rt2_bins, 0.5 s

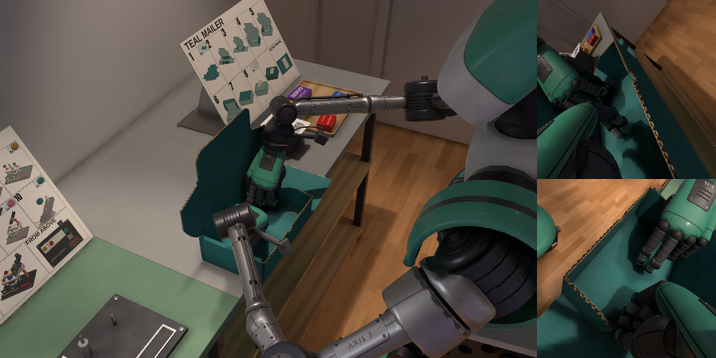R 526 -127 767, 6 -26 -96, 2 97 -26, 0, tips 17 45 123, 22 57 120, 3 56 116, -13 108 122, -27 89 109. L 508 33 759, 25 -2 -97, -5 100 -3, 63, tips 15 -7 125, 24 -84 126, 6 -85 125, -10 -41 66, -21 -39 60. Base. Camera 84 733 1635, 36 -68 -64, -89 -46 -1

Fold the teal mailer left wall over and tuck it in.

0 128 128 152 131 128 125 255 125 105 140 129 138 132 127 135 131 127 131 127 128 129 128 128 128 128 128 128 128 97 128 127 127 128 127 128 128 128 128 128 128 128 128 128 128 128 128 128
